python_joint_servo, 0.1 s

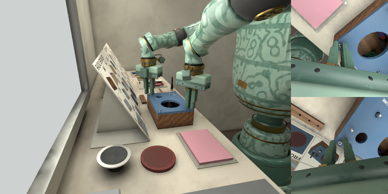R joints 74 21 -78 81 104 -109 -141, 518 -95 884, -1 0 -100, -81 58 1, 18. L joints 97 22 -114 114 102 -80 162, 374 65 883, 1 -1 -100, 71 -71 1, 8. Torso joints 337. Base. Camera 556 629 1145, -3 -93 -37, -100 4 -3
right.servo_j([1.287, 0.363, -1.359, 1.417, 1.811, -1.911, -2.464])
right.gripper.move(0.018)
left.servo_j([1.686, 0.382, -1.988, 1.990, 1.774, -1.402, 2.836])
left.gripper.move(0.008)
torso.move(0.337)
base.move(0.000, 0.000, 0.000)

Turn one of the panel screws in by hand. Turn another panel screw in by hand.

right.servo_j([1.286, 0.364, -1.359, 1.416, 1.810, -1.910, -2.468])
right.gripper.move(0.000)
left.servo_j([1.686, 0.381, -1.988, 1.989, 1.774, -1.403, 2.835])
left.gripper.move(0.000)
